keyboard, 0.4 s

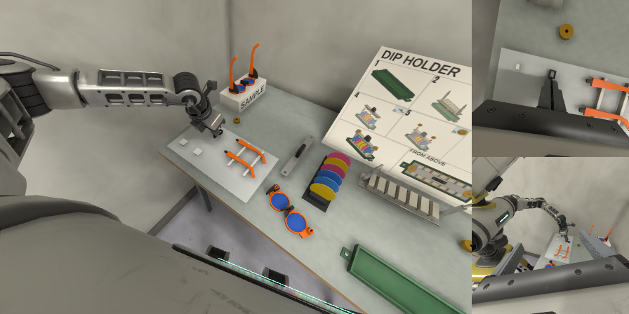R 309 54 120, -92 21 32, 27 -23 93, 110. L -72 427 416, 21 94 27, 80 0 -60, 2. Base. Head 19 54. Camera 462, 0 81 58, 100 0 0

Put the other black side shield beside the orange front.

L> r12 x2
